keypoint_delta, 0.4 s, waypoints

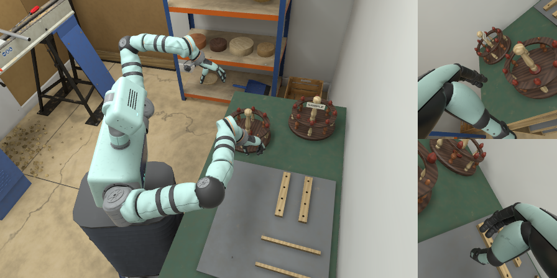R 99 979 779, 1 100 0, 99 -1 12, 28, tips 13 19 104, 20 60 106, 6 60 105. L -52 867 1108, 0 100 0, -100 0 -3, 81, tips 13 10 103, 18 -89 104, 3 -90 105. Base. Camera 2014, -6 75 66, 100 8 0

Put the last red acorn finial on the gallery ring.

R534512408496500504505500492t500500500i500500500m500500500 L500500500500500500500500501 B500500500
